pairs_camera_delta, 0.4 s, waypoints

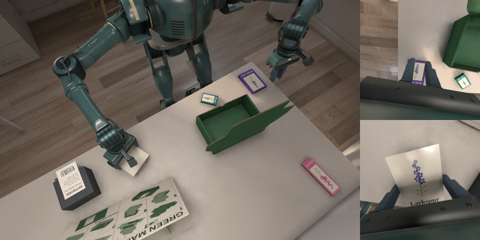R -209 141 809, 2 43 90, -55 76 -35, 99. L 391 -175 832, 9 56 82, -91 38 -15, 24. Base. Camera 836, -2 -42 -91

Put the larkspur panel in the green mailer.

R: position x=+140 y=-58 z=-24 rotation rx=-0.1 ry=-9.4 rz=-19.8 grip=-10 | L: position x=+0 y=+0 z=+0 | base forward=+0 left=+0 turn_left=+0.0
